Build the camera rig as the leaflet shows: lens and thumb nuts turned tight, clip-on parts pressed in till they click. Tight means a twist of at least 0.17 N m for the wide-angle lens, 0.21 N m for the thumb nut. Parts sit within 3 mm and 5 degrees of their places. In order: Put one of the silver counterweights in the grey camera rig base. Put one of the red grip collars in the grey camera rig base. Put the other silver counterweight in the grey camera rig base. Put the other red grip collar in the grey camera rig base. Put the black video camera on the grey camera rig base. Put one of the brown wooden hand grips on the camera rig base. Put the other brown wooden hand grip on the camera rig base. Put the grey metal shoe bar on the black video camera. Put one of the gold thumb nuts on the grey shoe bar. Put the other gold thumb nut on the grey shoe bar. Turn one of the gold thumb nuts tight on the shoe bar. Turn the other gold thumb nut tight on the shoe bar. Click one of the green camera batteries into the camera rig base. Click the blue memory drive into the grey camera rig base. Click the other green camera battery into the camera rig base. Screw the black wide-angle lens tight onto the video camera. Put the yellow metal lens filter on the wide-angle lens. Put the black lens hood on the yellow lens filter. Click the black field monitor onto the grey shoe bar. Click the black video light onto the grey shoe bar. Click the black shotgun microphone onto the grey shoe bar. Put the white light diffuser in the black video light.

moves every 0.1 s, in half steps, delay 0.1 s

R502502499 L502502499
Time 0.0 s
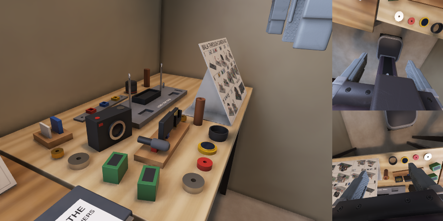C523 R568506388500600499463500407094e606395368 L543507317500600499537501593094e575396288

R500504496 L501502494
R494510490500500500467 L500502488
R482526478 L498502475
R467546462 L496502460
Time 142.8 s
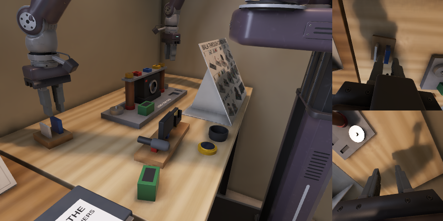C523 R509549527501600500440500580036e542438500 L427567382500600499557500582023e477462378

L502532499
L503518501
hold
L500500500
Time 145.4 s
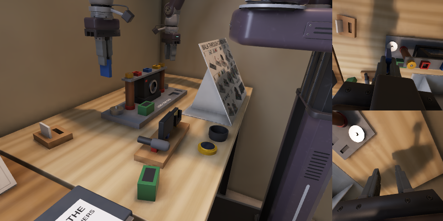C523 R509549527501600500440500580036e542438500 L457535417500600499553501585011e495425398

L585458593501496497500
L586464595502496499500
L587470594502496499500
L589476596
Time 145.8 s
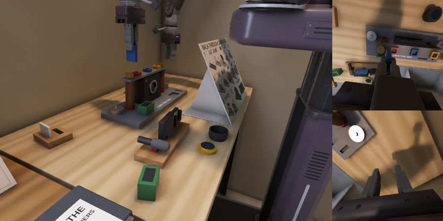C523 R509549527501600500440500580036e541438500 L475527437499600499551501586011e508416408

L588486598501498497500
L588494598501496497500
L588508598
L589522596503496498500
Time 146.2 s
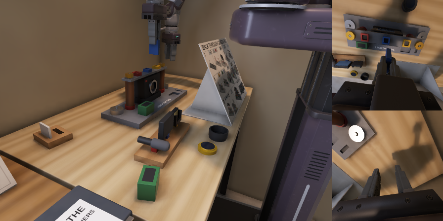C523 R509549527501600500440500580036e541438500 L493524458500600499548501588011e520415419

L585540590
L580558586502498499500
L571578578502498499500
L560594566
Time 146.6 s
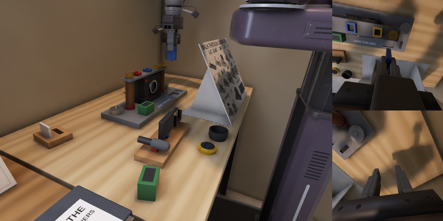C523 R509549527501600500440500580036e541438500 L510534477500600499547501588011e529424432

L546606551502498499500
L536612539503498501500
L525600525
L516580514
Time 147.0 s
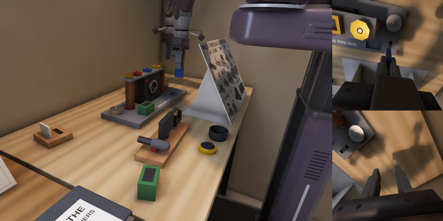C523 R509549527501600500440500580036e541438500 L519556487500600499545501589011e533443444

L509556506
L504532502
L502516499
hold
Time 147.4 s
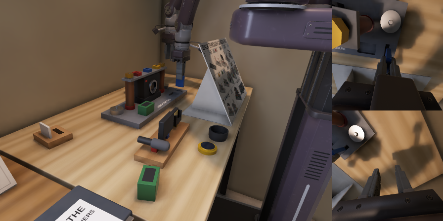C523 R509549527501600500440500580036e541438500 L521566489500600500545500589011e533454447

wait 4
L501500497
hold
hold
hold
L495512496
L492522495
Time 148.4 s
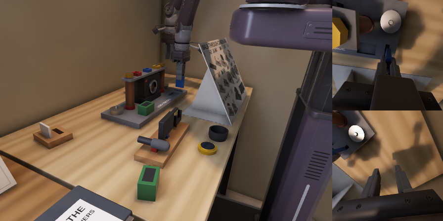C523 R509549527501600500440500580036e541438500 L521566489500600500545500589011e533454447

L495520496501498502500
L499512498
L502514496
L502516496
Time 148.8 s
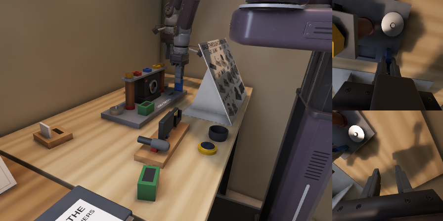C523 R509549527501600500440500580036e541438500 L519570488500600500545500590011e533457447

L502510499
hold
hold
hold
L501510497
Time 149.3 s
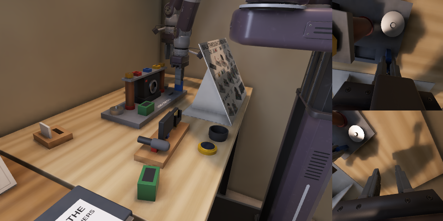C523 R509549527501600500440500580036e541438500 L520572488500600500545500590011e533459447

L501518497
L501520497
L501526497
L501530497
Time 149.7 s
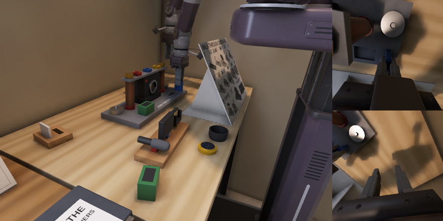C523 R509549527501600500440500580036e541438500 L520572488500600500545500590011e533461447

L501532497
hold
hold
L501524497
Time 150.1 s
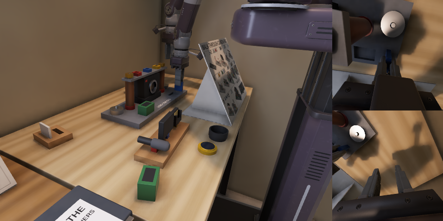C523 R509549527500600500440500580036e541438500 L520573488499600500545500590011e533462447

L501518497
L501512497
L501510497
L501508497
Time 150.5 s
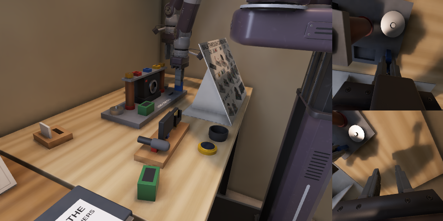C523 R509549527501600500440500580036e541438500 L520573488500600500545500590011e533461447

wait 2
L501502497
L501498497
L501496497
hold
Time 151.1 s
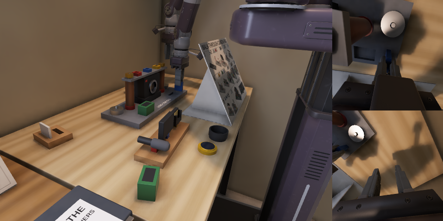C523 R509549528501600500440500580036e541438500 L520573488500600500545500590011e533460447

hold
L501496497500500500511
hold
L501498497
hold
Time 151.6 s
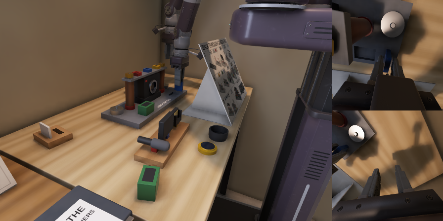C523 R509549527501600500440500580036e541437500 L520572488499600500545500590022e533460447

hold
hold
L501496497
L501488497
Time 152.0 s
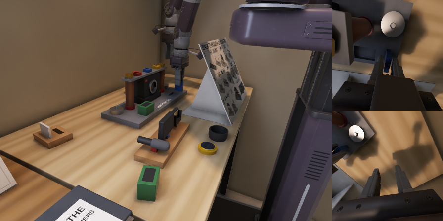C523 R509549527501600500440500580036e541438500 L520572488500600500545500590022e533460447

L500474496
L498454494
L488450470500500500540
L469462436500496500540
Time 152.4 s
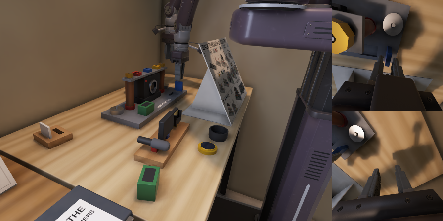C523 R509549527501600500440500580036e541438500 L519564487499600500545500589023e533454446

L456478407500494500535
L447488387498492501500
L447494378498492501500
L451498377498492501500
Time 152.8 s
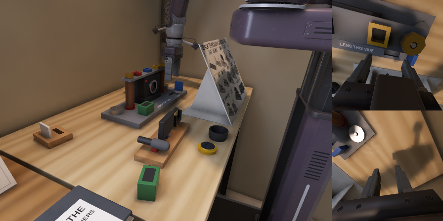C523 R509549527501600500440500580036e541438500 L509559467499600501541500591072e525442439

L455498372498492501500
L458500370498492501500
L462500368497492499500
L466502368497492499500
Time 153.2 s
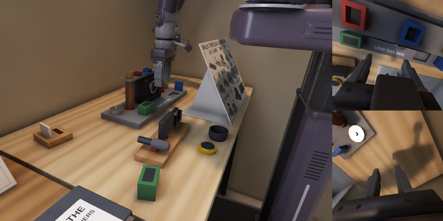C523 R509549527501600500440500580036e541438500 L500558441500600501535500594072e514435427

L471502367498492501500
L474502365498490501500
L478504363498490501500
L484504366498492501500
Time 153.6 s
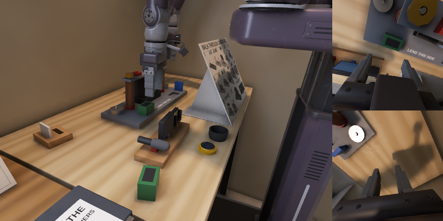C523 R509549527501600500440500580036e541438500 L494558413500600500529500596072e502432410

L486504365498492501500
L490504364496492500500
L495504364496492500500
L499504363497492502500
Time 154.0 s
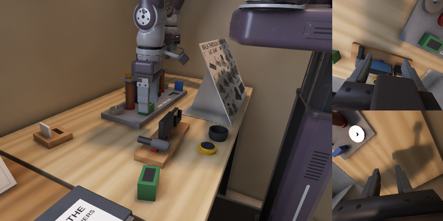C523 R509549527501600500440500580036e542438500 L492559385500600500524500597072e500433386

L503506366497492499500
L506508364497492499500
L512510365497492499500
L517512369496492500500
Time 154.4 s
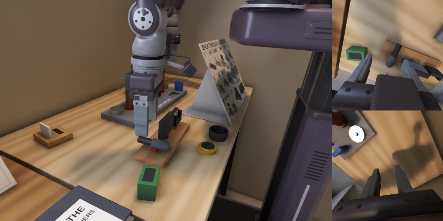C523 R509549527501600500440500580036e541438500 L493560357500600501518499598072e501434361

L518516382496492500500
L518520401497494499500
L512518429497496499500
L506516456
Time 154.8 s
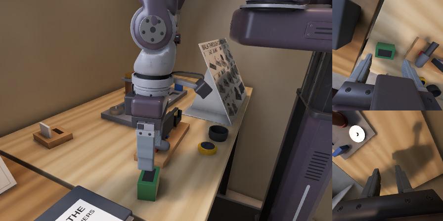C523 R509549527501600500440500580036e541438500 L497564335499600501513499599072e504437340

L503512479497498499500
hold
hold
hold
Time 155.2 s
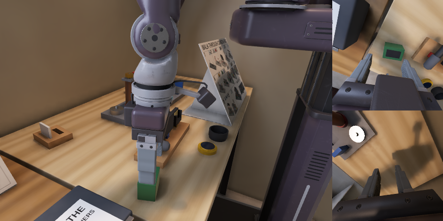C523 R509549527501600500440500580036e541438500 L497566331500600500512500599072e505440336

hold
hold
L501502502
L502502503
hold
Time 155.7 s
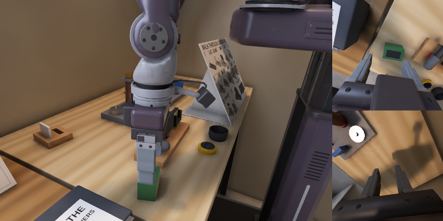C523 R509549527501600500440500580036e541438500 L497566331500600500512500599072e506440337

hold
hold
L502516511
L502532518502500499500
L501546516
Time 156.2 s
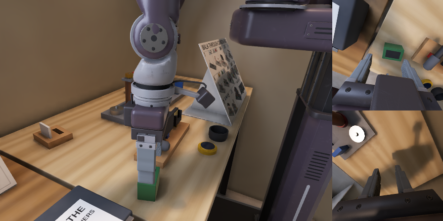C523 R509549527501600500440500580036e541438500 L497567332500600500512500599072e506441338

L500550512
L503544508
L502530503
L503516501
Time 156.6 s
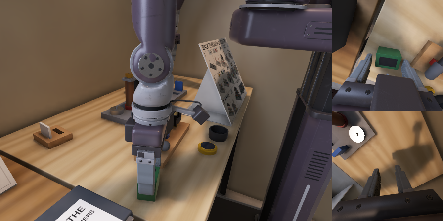C523 R509549527501600500440500580036e541438500 L497577335501600500512499599072e505450339

L499506498501500502460
L500502500500500500460
L503502501500500500460
L503502501500500500490
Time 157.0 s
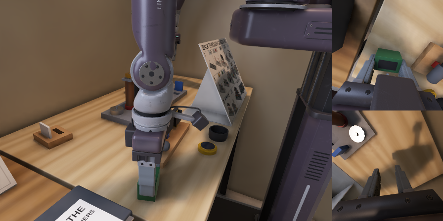C523 R509549527501600500440500580036e541438500 L497578335500600501512499599055e504452339

L503502501500500500490
L502502499500500500490
hold
hold
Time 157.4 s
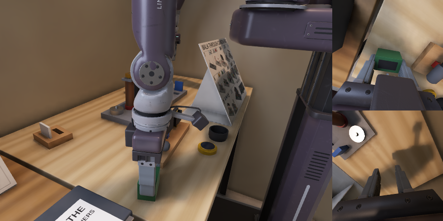C523 R509549527501600500440500580036e541438500 L497578335500600501512499599055e504452338

L503500501
L503492501
L502478499
L503452501
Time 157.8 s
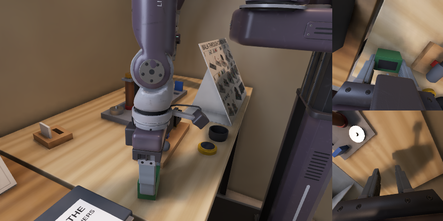C523 R509549527501600500440500580036e541438500 L497577335500600501512499599055e504452339

L501428502
L500414504
L494416509
L468438527497502499500
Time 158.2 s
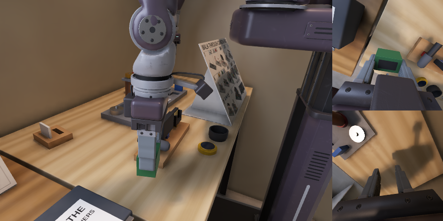C523 R509549527501600500440500580036e541438500 L497561335500600500512500599055e504437339

L439462550494506499500
L423472572493508500500
L421476588494510502500
L430476599495508503500
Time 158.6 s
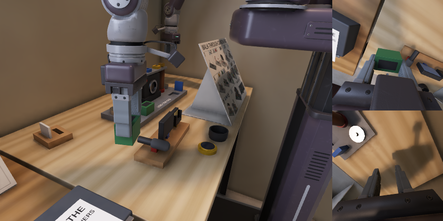C523 R508549527501600500440500580036e541438500 L483552346501600495516504599055e499428351

L442476603495508503500
L451476609498508504500
L459476615500508504500
L469476619502508503500
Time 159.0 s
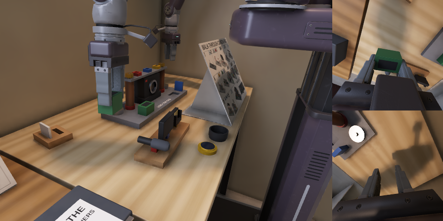C523 R509549527501600500440500580036e541438500 L471547368499600491522509597055e496425371

L480474622502506503500
L490474620502506503500
L500474623502508503500
L508474622504508502500
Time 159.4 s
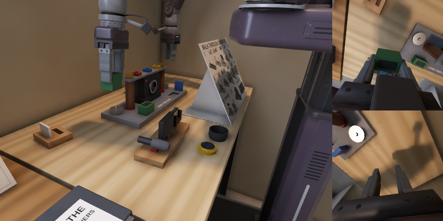C523 R509549527501600500440500580036e541438500 L467541394496599491526510596055e499422388

L517474621504506500500
L528474619504506500500
L535474620504508500500
L545474613506508498500
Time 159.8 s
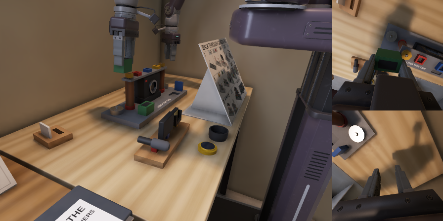C523 R509549527501600500440500580036e541438500 L471535419494600492531509595055e505420402

L553474611506506498500
L560474606506506498500
L567472602506508498500
L575472597505508497500
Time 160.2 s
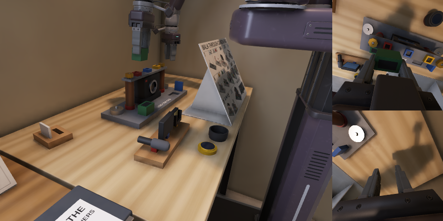C523 R509549527501600500440500580036e541438500 L482530442494600495535506593055e514418413

L582472593506508494500
L588472587506508494500
L591474580506508494500
L594478571504508495500
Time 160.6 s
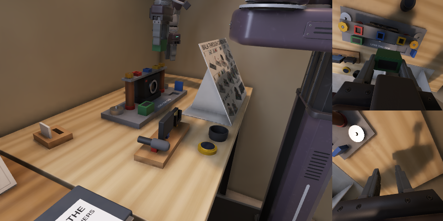C523 R509549527501600500440500580036e541438500 L499524462497600498541503591055e525416421

L589490562504508495500
L564526542
L537564522502502496500
L514588508
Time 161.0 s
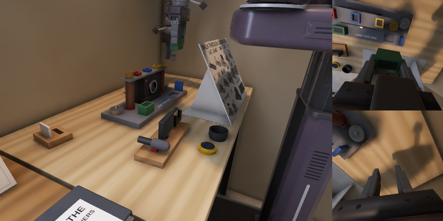C523 R509549527501600500440500580036e541438500 L515526473499600500544501590055e534418427

L503596501
L499596498
L498596497
L500596496
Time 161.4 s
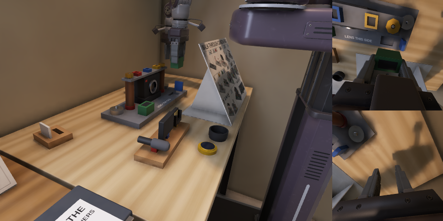C523 R509549527501600500440500580036e541438500 L515545474500600500545500590055e531430434

L501596497
L499590498
L499578498
L500556496
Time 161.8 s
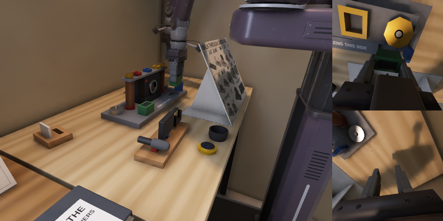C523 R509549527501600500440500580036e541438500 L516565474501600500545500589055e529446440

L501534497
L501516497
hold
hold
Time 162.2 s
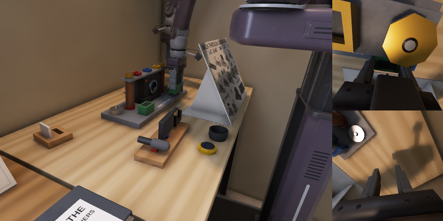C523 R509549527501600500440500580036e541438500 L516571474500600501545499589055e528453441

hold
hold
L501500497
L501500494
hold
L501500497
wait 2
L499506498498500501500
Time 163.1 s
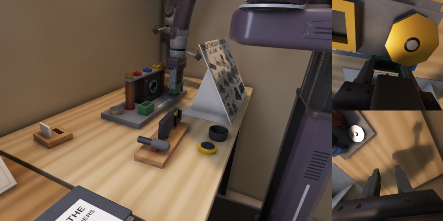C523 R509549527501600500440500580036e541438500 L515571473500600501545499589055e528453441

L496512498498500504500
L497512499
L501510497
L501512497500502500500
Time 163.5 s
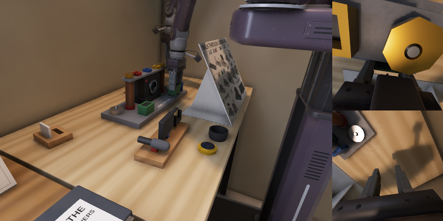C523 R509549527501600500440500580036e541438500 L515573473499600499545501589055e528455442

L501514497
L502510499
hold
hold
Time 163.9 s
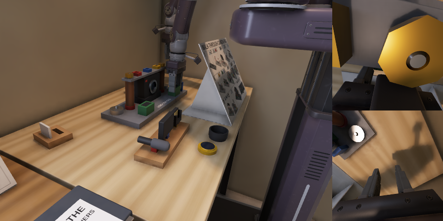C523 R509549527501600500440500580036e541438500 L515574473499600499545501589055e528456442

L501514497
L501522497
L501526497
L501530497
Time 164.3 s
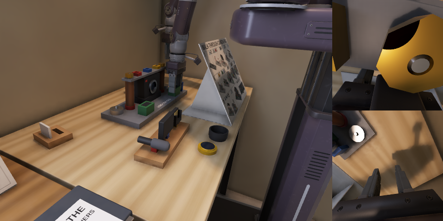C523 R509549527501600500440500580036e541438500 L515575473499600499545501589055e528457442

L501528497
L501530497
hold
hold
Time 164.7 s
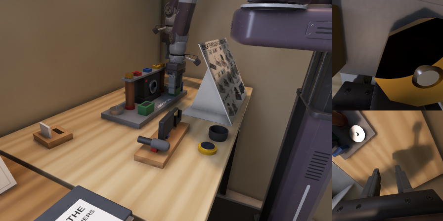C523 R509549527500600500440500580036e541438500 L515576473499600499545501589055e528459442

L501524497
L502516496
L502512496
L502508496
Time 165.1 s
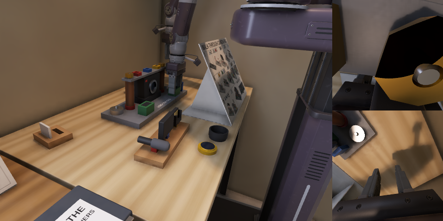C523 R509549527501600500440500580036e541438500 L515576473499600499545501589055e528459442

L502506496
hold
hold
L501502497
L501498497
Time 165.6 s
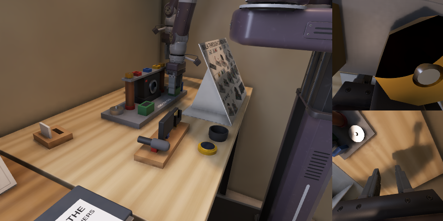C523 R509549527501600500440500580036e541438500 L515576473499600500545501589055e528458442

hold
hold
L502498496500500500511
hold
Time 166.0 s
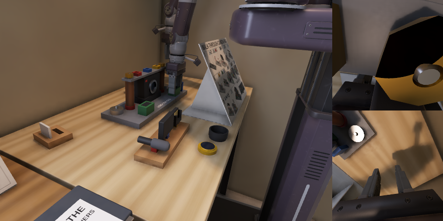C523 R509549527501600500440500580036e541437500 L515576473499600499545501589055e528458442

hold
L502502499
hold
hold
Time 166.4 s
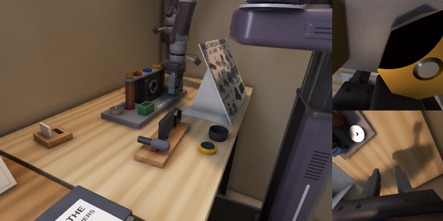C523 R509549527501600500440500580036e541438500 L515576473499600499545501589066e528458442

L501500497
L501494497
L501484497
L501460497
L501436497
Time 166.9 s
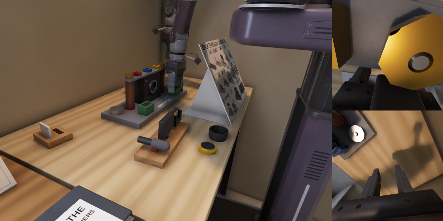C523 R509549527501600500440500580036e541438500 L515574473499600499545501589066e528456442

L493410497
L482392497
L463388497
L442396498
